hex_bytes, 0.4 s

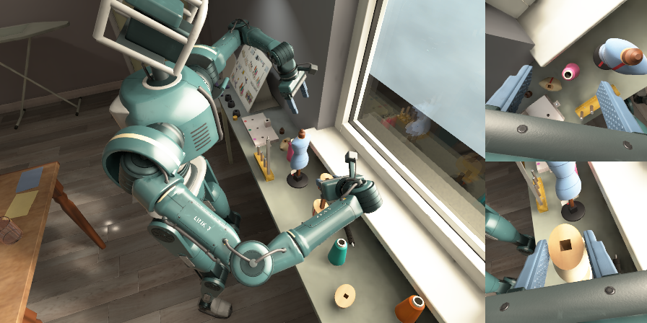R 207 660 559, -16 61 77, 98 -1 21, 43. L 171 606 905, 35 94 3, -54 22 -81, 80. Base. Camera 941, -5 71 71, 100 8 0

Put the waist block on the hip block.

78E80385B800800800B2E800800800800800800462800800800
